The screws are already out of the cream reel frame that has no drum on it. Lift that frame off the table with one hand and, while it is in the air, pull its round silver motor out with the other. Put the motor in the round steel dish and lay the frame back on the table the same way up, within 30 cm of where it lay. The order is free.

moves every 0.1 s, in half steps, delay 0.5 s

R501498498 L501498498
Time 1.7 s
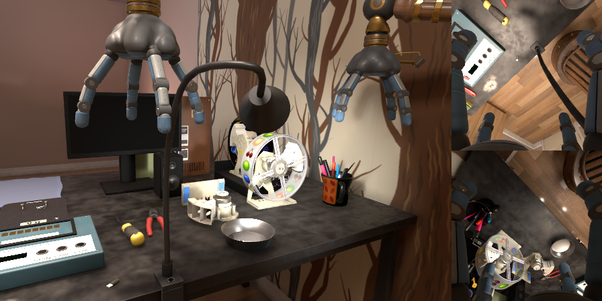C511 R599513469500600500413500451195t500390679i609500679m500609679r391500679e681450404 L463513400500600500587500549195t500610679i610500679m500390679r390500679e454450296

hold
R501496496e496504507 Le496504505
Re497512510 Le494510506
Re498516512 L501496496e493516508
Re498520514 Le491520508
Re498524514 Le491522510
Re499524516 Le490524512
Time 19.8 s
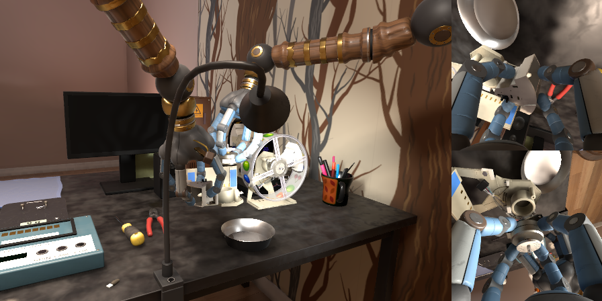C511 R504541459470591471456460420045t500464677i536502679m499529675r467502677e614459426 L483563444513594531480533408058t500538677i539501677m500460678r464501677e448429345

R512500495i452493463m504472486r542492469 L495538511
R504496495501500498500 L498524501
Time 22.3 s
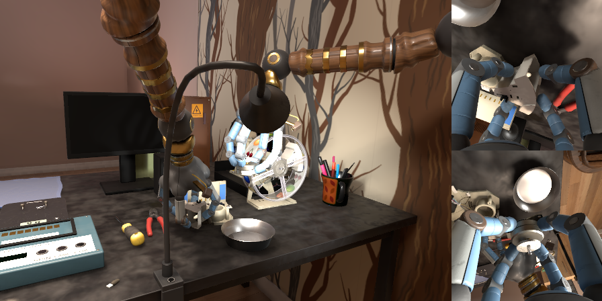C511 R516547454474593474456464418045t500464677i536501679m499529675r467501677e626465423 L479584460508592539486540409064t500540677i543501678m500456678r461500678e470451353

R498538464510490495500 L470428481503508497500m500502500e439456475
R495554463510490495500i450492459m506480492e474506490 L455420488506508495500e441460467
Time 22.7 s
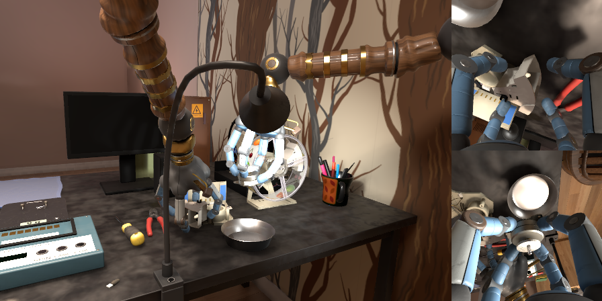C511 R517553447479596479462472412045t500464677i536501679m499529675r467501677e626468420 L478581459509592539486540409096t500557678i557500679m500441679r445500678e467448352

R496580480505494497500m506481493r543489468e455512478 L462430507506500494500
R497568491e460508481 L481446509504496495500
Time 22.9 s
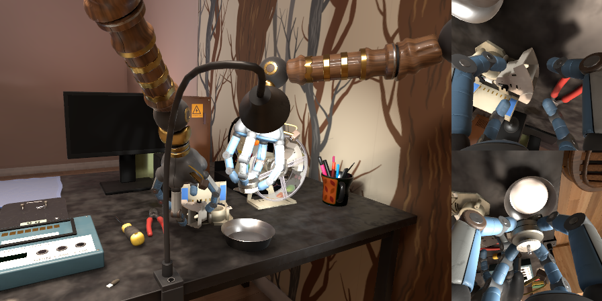C511 R517558443482597482465476409045t500464677i536501679m499529675r467501677e625469419 L475574457510591540484541410095t500557678i557500679m500442679r444500678e459443349

R501552496502500501500
R502534499 L504494499
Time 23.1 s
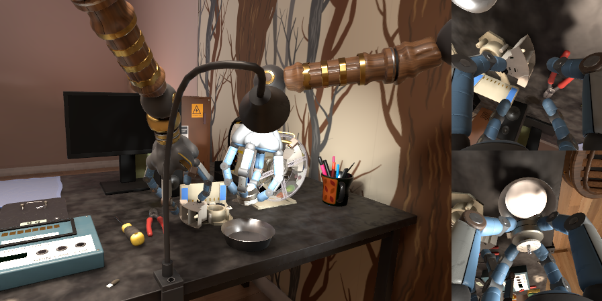C511 R516564441484597484467479408045t500464677i536501679m499529675r467501677e624470418 L471568457512590542483543411094t500557678i557500679m500443679r444500678e455440347

R502520499
R502510499 L502496499
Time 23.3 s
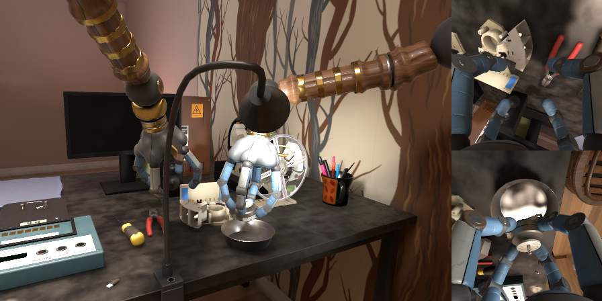C511 R515573438487598486470482406045t500464677i536501679m499529675r467501677e620471416 L465560458515589544484546413094t500557678i557500679m500443679r444500678e450437342

Rr543488468
hold
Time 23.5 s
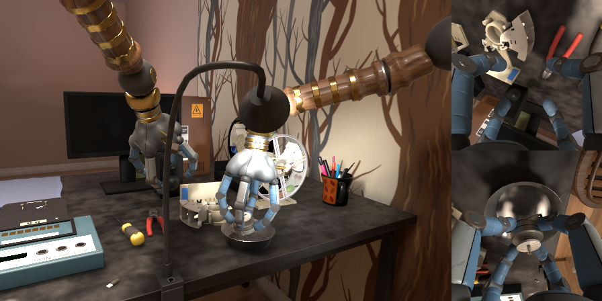C511 R514582437487598486470483406045t500464677i536501679m499529675r467501677e615473413 L463555459516588545486547413094t500557678i557500679m500443679r444500678e447434341

hold
hold
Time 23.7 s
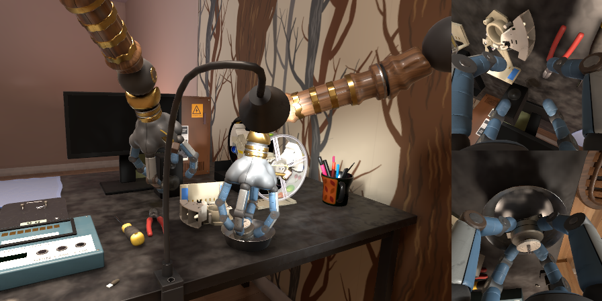C511 R514584437487598486470483406045t500464677i536501679m499529675r467501677e614473413 L463556459516588545486547413094t500557678i557500679m500443679r444500678e447434341

hold
hold
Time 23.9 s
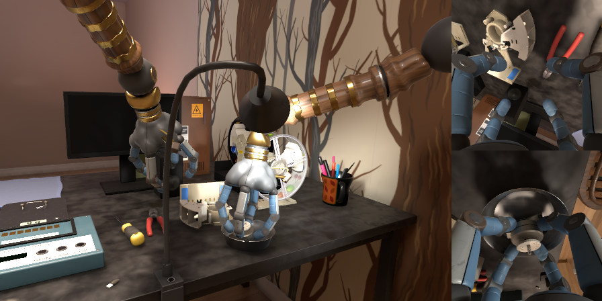C511 R514586437487598486470483406045t500464677i536501679m499529675r467501677e613473412 L463555459516588545486547413094t500557678i557500679m500443679r444500678e447434341

Rm506482493r543487468 L504496499
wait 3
R503498497t500518492i470496483m503491497r525495486 L505498497
Rt500501500i499500500m500499500r501500500
